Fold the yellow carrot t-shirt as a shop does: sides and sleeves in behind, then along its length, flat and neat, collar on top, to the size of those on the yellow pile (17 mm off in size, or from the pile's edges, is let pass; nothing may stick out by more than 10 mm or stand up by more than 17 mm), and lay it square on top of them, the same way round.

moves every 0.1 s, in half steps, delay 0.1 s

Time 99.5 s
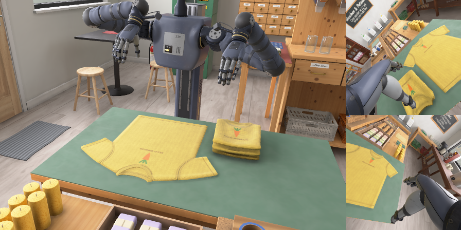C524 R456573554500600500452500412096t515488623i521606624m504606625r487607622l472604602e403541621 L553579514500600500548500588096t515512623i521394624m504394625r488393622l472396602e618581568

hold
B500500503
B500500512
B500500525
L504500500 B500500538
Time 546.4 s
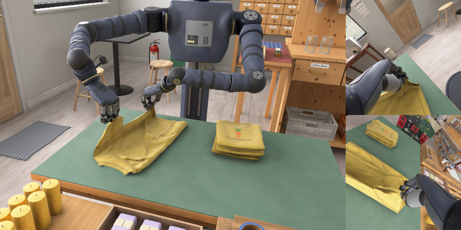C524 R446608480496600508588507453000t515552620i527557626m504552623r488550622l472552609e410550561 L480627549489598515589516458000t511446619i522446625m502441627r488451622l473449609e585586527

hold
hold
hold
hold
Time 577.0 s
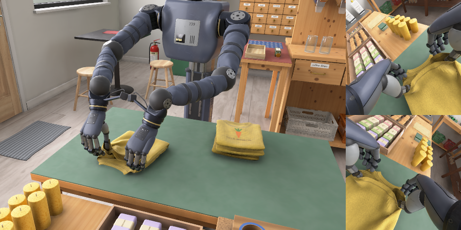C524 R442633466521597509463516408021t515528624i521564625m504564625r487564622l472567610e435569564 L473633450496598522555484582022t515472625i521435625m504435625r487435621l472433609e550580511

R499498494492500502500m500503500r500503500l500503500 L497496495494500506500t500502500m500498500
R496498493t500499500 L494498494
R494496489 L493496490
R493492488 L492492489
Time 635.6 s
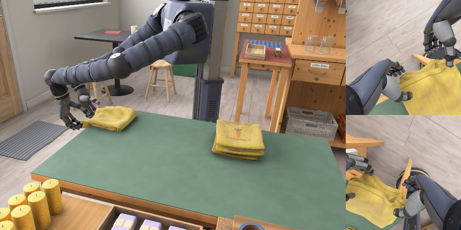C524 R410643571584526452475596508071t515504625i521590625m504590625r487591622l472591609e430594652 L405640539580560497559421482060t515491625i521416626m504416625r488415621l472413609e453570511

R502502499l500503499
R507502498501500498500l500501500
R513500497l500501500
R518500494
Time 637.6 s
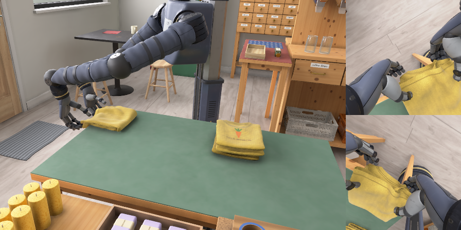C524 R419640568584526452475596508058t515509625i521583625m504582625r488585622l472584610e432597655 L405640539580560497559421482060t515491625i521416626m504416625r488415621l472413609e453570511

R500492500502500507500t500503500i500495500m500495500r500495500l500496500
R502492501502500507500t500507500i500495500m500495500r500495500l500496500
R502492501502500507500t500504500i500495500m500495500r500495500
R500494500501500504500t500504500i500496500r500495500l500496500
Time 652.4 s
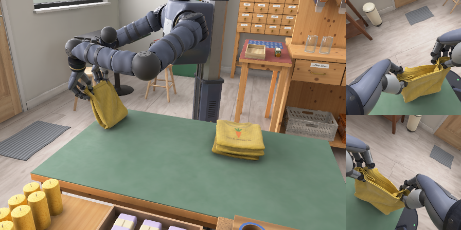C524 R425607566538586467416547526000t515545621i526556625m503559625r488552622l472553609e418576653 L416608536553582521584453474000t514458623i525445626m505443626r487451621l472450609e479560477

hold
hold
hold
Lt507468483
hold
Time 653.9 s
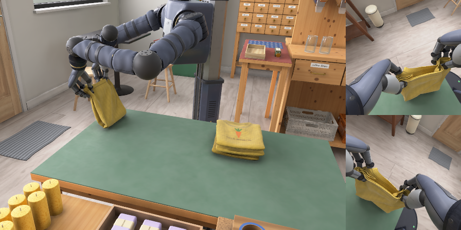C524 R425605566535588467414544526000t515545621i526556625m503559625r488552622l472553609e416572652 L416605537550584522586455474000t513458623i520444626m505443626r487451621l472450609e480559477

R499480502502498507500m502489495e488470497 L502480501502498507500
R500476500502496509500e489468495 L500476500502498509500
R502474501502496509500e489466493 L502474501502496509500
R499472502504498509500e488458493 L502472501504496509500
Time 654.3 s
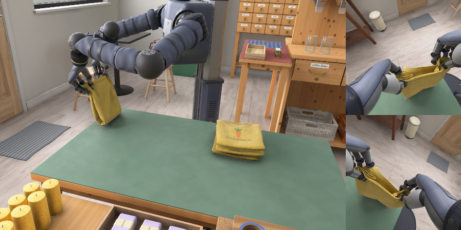C524 R425601567532590469412540525000t515545621i526556625m504559625r488552622l472553609e413565652 L416602537546586524588460475000t513458623i520444626m505443626r487451621l472450609e482558475

R497468503503496511500e487450494 L502468501506496510500i499523489
R497466503503496511500e486442498 L501466502505496512500
R497466505503496513500e488436497 L501466502505496514500
R495464505505494514500e490434497 L503466503505496514500
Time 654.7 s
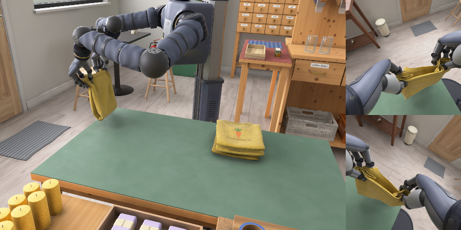C524 R424594567524593472408531523000t515546621i526556625m504559625r488552622l472553609e410555650 L416594537537588529592469477000t514458623i522444626m505442627r487451621l472450609e486556473

R493464504505494514500e495436495 L503466503505494514500
R492466506505492514500e496434501 L501466504505492514500
R489468510501488513500e498440516 L500468506503486511500
R485468510499482510500e499458527 L497468510499482510500
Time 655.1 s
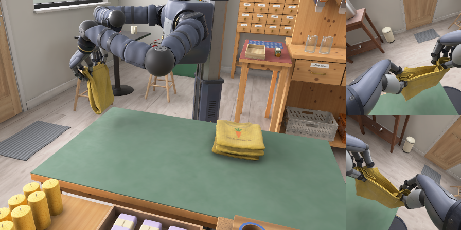C524 R422587569516596476404520519000t515546621i526556625m504559625r488552622l472553609e409540650 L416587538526591533596480481000t514458623i522444626m505442627r487451621l472450609e490554470

R480468513500480508500e502468530 L494466513499480510500
R475470516500480508500t504526486e503480536 L492470514500480508500e496496499
R471470517500480508500 L490472516500482506500e492488500
R469472516500482508500 L489472520500482508500
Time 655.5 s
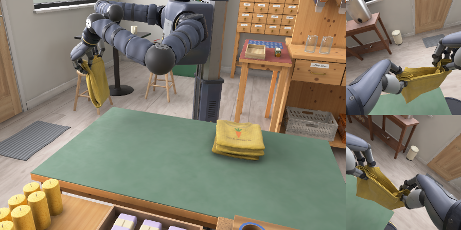C524 R417580572513597478401514504000t515546621i526557625m504559625r488551622l472553609e409533656 L414580541514592536599486496000t514458623i522444626m505442627r487451621l472450609e490552470

R468478520500482508500i494481492 L490478522500482508500i497522490
R466476520498482508500 L488476522500482508500
R466480520498484508500e506506539 L486480521500484506500
R466484520500486506500i490485494m500488495r500499500l500499500e505510535 L487484519498486506500
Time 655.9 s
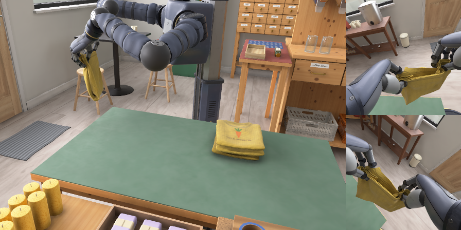C524 R411575575510597479401509492000t516546621i530554625m505559626r488551622l472553609e410531666 L411576545505593537599492508000t513458623i522444626m505442627r487451621l472450609e487550471

R468488518500488506500t504526485i490485493e507502537 L487486519498488506500
R471488517498488506500i492483492e508500531 L487488517500488506500
R476488514499490504500i496480491 L490490516501488504500
R478490513499492504500 L492490514499490504500
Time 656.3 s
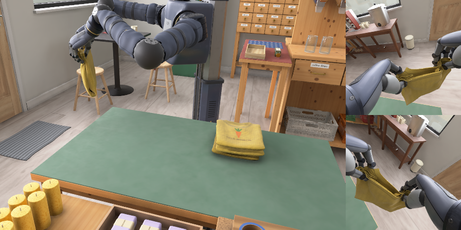C524 R403572579508598480402504482000t512547621i522557626m503560626r488551622l472553609e412532673 L408573549497593537598496517000t513458623i522444626m505442627r487451621l472450609e482549473

R480494511499492504500t506526486m501486494 L493494512499492504500
R483494510499492504500i491486494m501486494r500499500 L493494511499494504500
R485494508501494502500l500499500 L494496509499496502500
R487496509501496502500t506526485i492484492 L494496507499496502500
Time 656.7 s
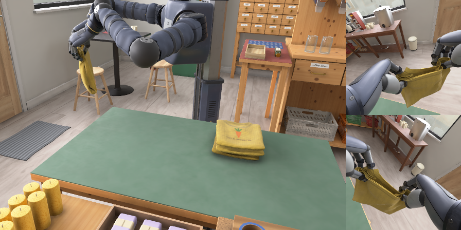C524 R399571582506598479403501476000t513547621i527553625m503560627r488550622l472552609e413533678 L406571551492593536597499524000t513458623i522444626m505442627r487451621l472450609e478549476

R488496507499496502500i496481491 L496496507499494502500
R490498506499496502500 L498496508
hold
L498500499
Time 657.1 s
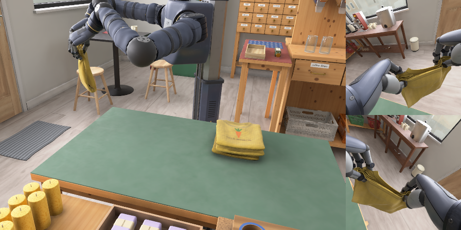C524 R396570583506598480404500473000t507548620i518555626m502562628r487550622l472552609e413533680 L405570553490593536596500527000t513458623i522444626m505442627r487451621l472450609e476548477

R500500500
hold
hold
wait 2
R501500502
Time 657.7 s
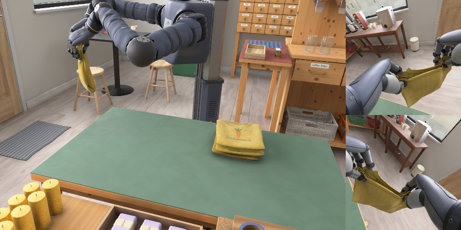C524 R396570583505598480404500473000t507548620i518555626m502562628r487550622l472552609e413533680 L404570553490593536596500527000t513458623i522444626m505442627r487451621l472450609e476549477

hold
hold
hold
B497500500
B489500500
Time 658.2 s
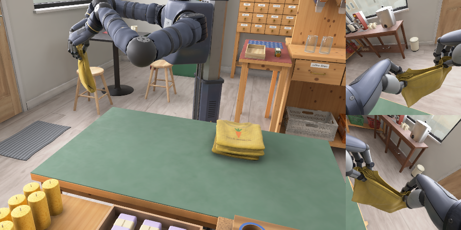C524 R396570583505598480404500473000t507548620i518555626m502562628r487550622l472552609e414533681 L404570553490593536596500527000t513458623i522444626m505442627r487451621l472450609e476549477

B478500500
B467500500
B456500501
B448500501
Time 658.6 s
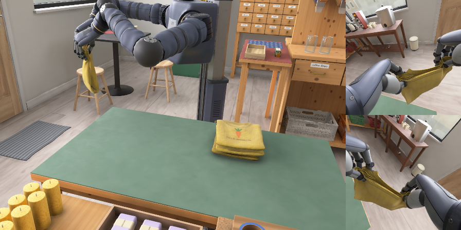C524 R401571585506598480404500473000t507548620i518555626m502562628r487550622l472552609e422533683 L410571555491593536596499527000t513458623i522444626m505442627r487451621l472450609e484549479

R504496501 B442500501
B437500501
B435500501
B435500501
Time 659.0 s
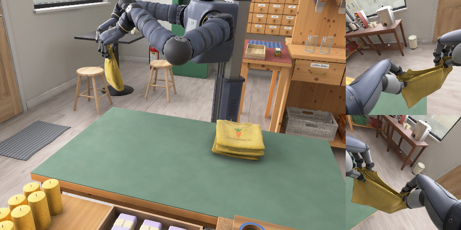C524 R428570592506598480404500473000t507548620i518555626m502562628r487550622l472552609e446533689 L436570561490593536596500527000t513458623i522444626m505442627r487451621l472450609e508549486

B437500501
B442500501
B449500501
B457500501
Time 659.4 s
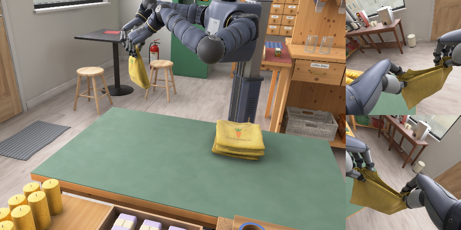C524 R452570598505598480404500473000t507548620i518555626m502562628r487550622l472552609e472533696 L460570568490593536596500527000t513458623i522444626m505442627r487451621l472450609e535549493

B467500501
B478500501
B490500500
B497500503
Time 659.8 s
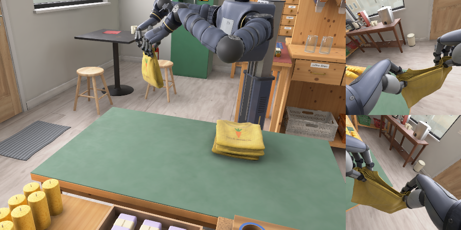C524 R469570602505598480404499472000t507548620i518555626m502562628r487550622l472551609e486533700 L477570572490593535596500528000t513458623i522444626m505442627r487451621l472450609e550549497

B499500511
B497500522
L507498498 B495500532
B493500541
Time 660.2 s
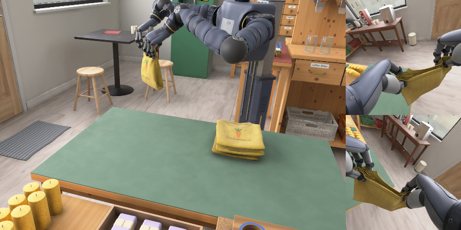C524 R470570599506598480405500469000t507548620i518555626m502562628r487550622l472551609e485533696 L480571569489593535595500531000t513458623i522444626m505442627r487451621l472450609e555549496

L505498498502498501500 B491499549
R501500498 B490499557
R501500498 B489499563
L501498498 B488499568
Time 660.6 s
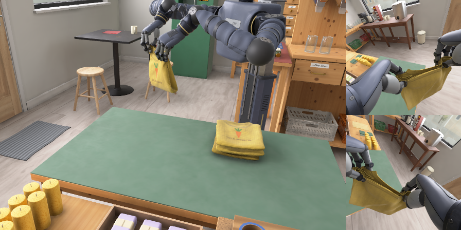C524 R480570582509598481410500456000t507548620i518555626m502562628r487550622l472551609e479533681 L493570554484593534589500545000t513458623i522444626m505442627r487451621l472450609e578549492

R503498499500498500500 B487499573
L503498499 B486499577
B486499580
B486499581
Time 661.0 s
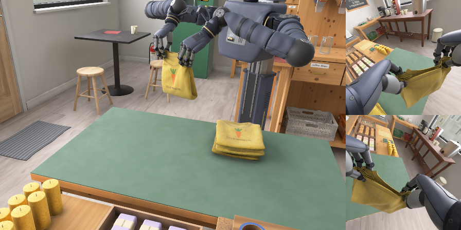C524 R497570559513598484423500437000t507547620i518556626m502562628r487550622l472551609e475533656 L517570535477593529578500563000t513458623i522444626m505442627r487451622l472450609e612549493

B486499580
B486499579
B486499576
Lm500515493 B487499573
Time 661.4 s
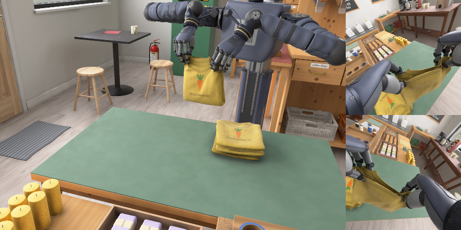C524 R518570541516598487438500422000t507547620i518556626m502562628r487550622l472551609e477533627 L543570521471593524562500578000t513458623i522444626m505442627r487451622l472450609e650549503

B488499567
R498500501 B489499562
Lr501501500 B491499554
B492499547
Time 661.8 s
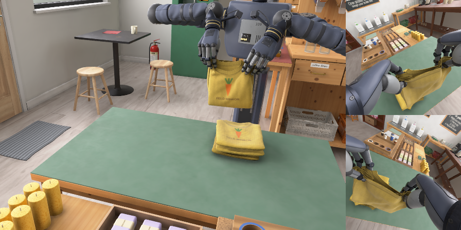C524 R546570528519598491458500409000t507547621i518556626m502562628r487550622l472551609e484533605 L574570514466593516542500591000t512458623i522444626m505442627r487451622l472450609e679549519

R496500502 L498500501 B493499538
Ri502479490 B495499529
B497499520
L496500499 B498499510
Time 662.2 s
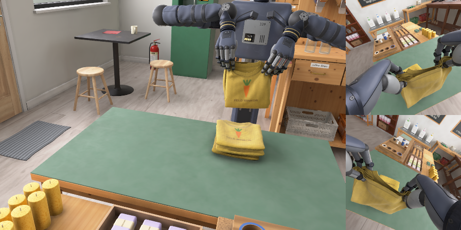C524 R561570523520598494469500405000t508547621i518556626m502562628r487550622l472551609e489533592 L591570513464593512531500595000t512458623i522444626m505442627r488451622l472450609e694549530

R496502499500502500500 L496500499
R496500501
hold
hold
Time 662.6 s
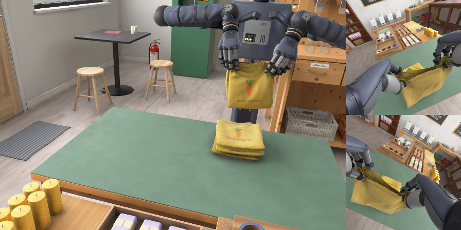C524 R562570523520598494470500405000t508548621i519556626m502562628r487550622l472551609e490533591 L592570514464593511529500596000t512458623i522444626m505442627r488451622l472450609e695549532

hold
B500500500
R499500498 L499500498
R496500493498500501500 L496500493498500501500
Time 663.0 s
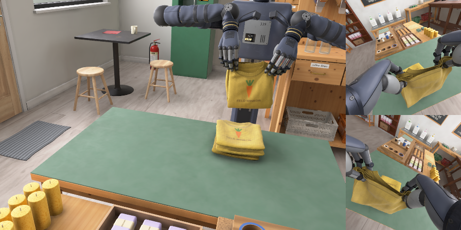C524 R563570523520598494470500405000t508548621i519556626m502562628r487550622l472551609e490533591 L593570514464593511529500596000t512458623i522444626m505442627r488451622l472450609e695549532

R494500487 L494500487
R493500485496500501500 L493500485496500501500
R492500482 L492500482
R491500478496500501500 L491500478494500502500
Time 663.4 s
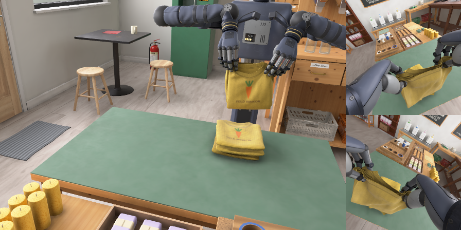C524 R562570521519598493470499405000t508548621i519556626m502562628r487550622l472551609e491533590 L592570512464593510529501596000t512458623i522444626m505442627r488451622l472450609e694549532

R489500472494500502500 L487500473494500502500
R486502469492500502500 L486500469492500502500
R484504463490500503500 L484502463490500503500
R482504457490500503500 L482502457490500503500
